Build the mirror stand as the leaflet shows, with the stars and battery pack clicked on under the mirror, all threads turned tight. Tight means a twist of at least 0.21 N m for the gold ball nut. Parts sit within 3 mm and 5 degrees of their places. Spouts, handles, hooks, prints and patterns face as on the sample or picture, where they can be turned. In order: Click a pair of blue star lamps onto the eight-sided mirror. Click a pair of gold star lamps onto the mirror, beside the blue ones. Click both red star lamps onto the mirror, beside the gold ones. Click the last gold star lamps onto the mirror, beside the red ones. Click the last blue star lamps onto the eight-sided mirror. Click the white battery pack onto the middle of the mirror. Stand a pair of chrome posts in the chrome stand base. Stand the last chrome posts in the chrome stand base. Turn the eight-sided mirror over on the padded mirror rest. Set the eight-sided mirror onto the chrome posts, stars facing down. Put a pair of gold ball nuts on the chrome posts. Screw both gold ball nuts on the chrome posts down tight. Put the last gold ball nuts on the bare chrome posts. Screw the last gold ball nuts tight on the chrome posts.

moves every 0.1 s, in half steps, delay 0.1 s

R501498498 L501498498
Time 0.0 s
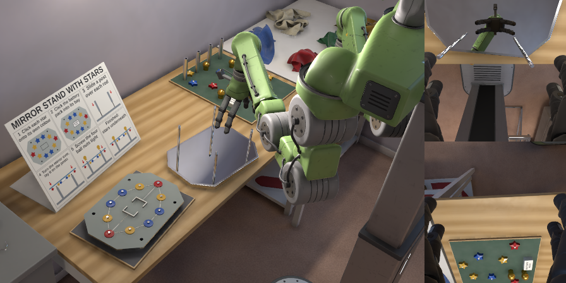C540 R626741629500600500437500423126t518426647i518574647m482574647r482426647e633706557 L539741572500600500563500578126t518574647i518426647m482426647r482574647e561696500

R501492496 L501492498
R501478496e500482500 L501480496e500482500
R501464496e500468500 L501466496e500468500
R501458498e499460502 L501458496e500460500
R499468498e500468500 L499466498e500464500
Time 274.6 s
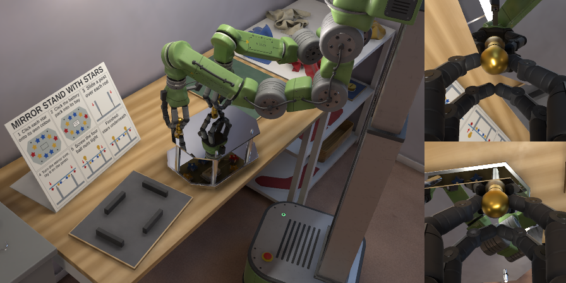C540 R526756608500600500582500557024t519480647i518521646m482508642r482495642e597708634 L490755578500600500538500408025t518519646i518478647m482493642r482507642e563714563

R485498500500618500500 L507498519500608500500
R484498504499616502500 L512498518500608500500
R486498506499616502500 L514498516500610500500
R487498511500616500500 L517498513500608500500
R490498514500616500500 L520498510500608500500
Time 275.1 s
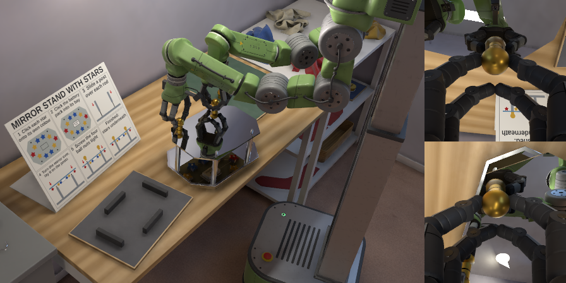C540 R521756608500600500583500445024t519481647i518521646m482508642r482495642e591712633 L490755584500600501434500425025t518520647i518479647m482493642r482507642e564709565

R491498516500618500500 L521498508498608499500
R495498517500618500500 L522498504498608501500
R499498518500616500500 L523498500500608500500
R503498518500616500500 L522498496500608500500
R507498519500616500500 L519498491498608499500e518474495
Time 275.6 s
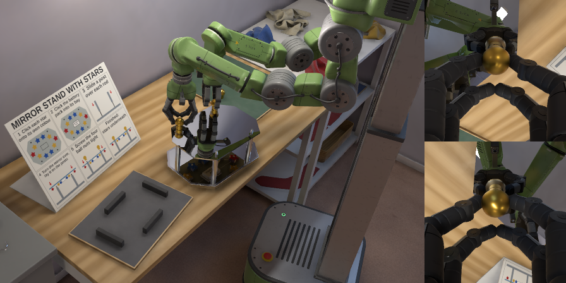C540 R519756611500600500501500400024t519481647i518521646m482508642r482495642e589715634 L495755585500600501400500505025t518521647i518480647m482493642r482507642e568707564

R510498517500616500500 L518498488498608501500e516480494
R513498514500618500500e503510505 L516498486499608502500e514496494
R516498511500618500500e501504502 L513498485500608500500e508506494
R518498509500616500500 L509498484498608499500t501486495i500516494e505504495
R519498505500616500500e505510504 L505498481498608501500e504504495
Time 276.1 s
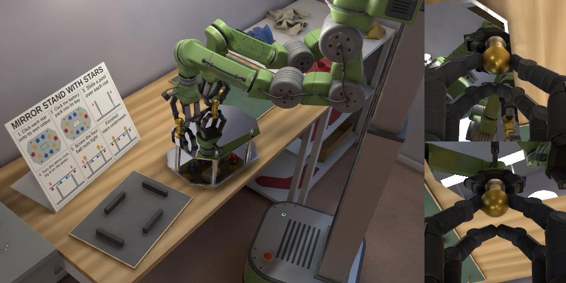C540 R521756615500600500412500452024t519480647i518521646m482508642r482495642e591719635 L498756583500600501450499587025t518521647i518480647m482493642r482507642e573704563

R518498501500616500500e504502501 L503498482499608502500e502504494
R519498497500616500500 L499498483500608500500e497498495
R518498495500610500500t500510496i500487496m500498499 L496498484498602499500t500490497i500513496m500502499
R512498495500576500500t500503499i500495499m500499500r500501500e512490501 L497498489498570501500t500497499i500505499m500501500r500499500e496492499
R507498498500536500500t500499500i500501500m500501500r500499500 L499498496499534502500t500501500i500499500m500499500r500501500e498498499
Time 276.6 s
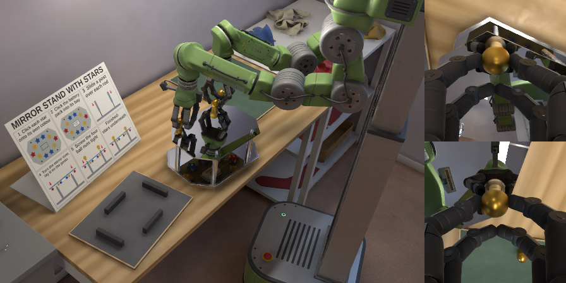C540 R526756615500600500415500552024t519480647i518520646m482508642r482495642e595721636 L499756578500600501545499589025t519520647i518480647m482493642r482507642e573704561

Rt500499500i500501500m500501500 L500498500500512500500t500501500i500499500
R502498501500502500500t500499500i500502500m500502500r500498500 L502498501t500502500i500498500m500498500r500502500
Rt500498500i500502500m500503500r500497500 Lt500502500i500498500m500497500r500503500
Rt500495499i500506499m500509501r500491501 Lt500506499i500495499m500491501r500509501
R504500501t500494499i500506500m500513503r500485503 Lm500486503r500514503
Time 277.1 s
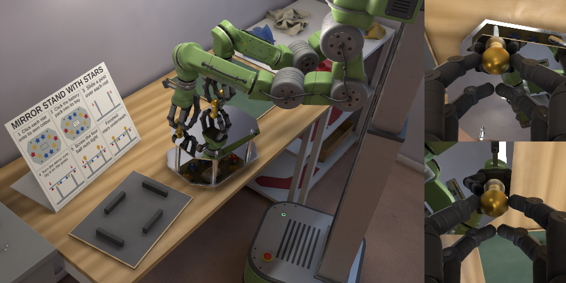C540 R526756615500600500425500566030t519477647i518523647m482510642r482493642e595720636 L498756578500600500558500581031t519523647i518477647m482491642r482509642e573703561

Rt500497499i500503500m500513503r500485504 Lt500502500i500497500m500486504r500514504
R501498502499492502500m500510503r500488503 L504498501499492502500m500489503r500511503
R496498505499454502500t500501500r500493502 L506498508499458502500
R491500508500414500500m500503501r500496501 L509500513500420500500
R488498507500392500500t500501500 L506498516500402500500
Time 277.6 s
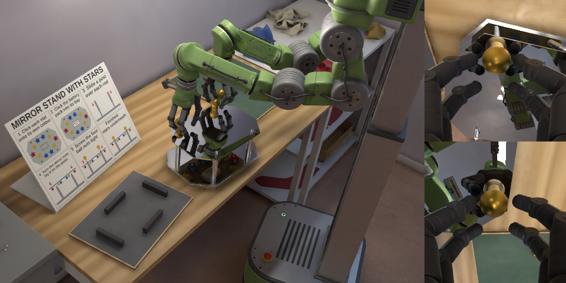C540 R525756615500600500412500547038t519472646i518527646m482525646r482475646e595719636 L499756578499600500540500592038t519527647i518473647m482475646r482525646e573705562

R484498504500388500500 L503498518500398500500r500501501
R484498499499388502500m500501500 L501498517500398500500m500499501
R485498496499390502500 L498498516502398501500m500499500r500501500
R488498492500388500500 L496498515502398501500m500499500
R491498489500388500500 L492498512500398500500
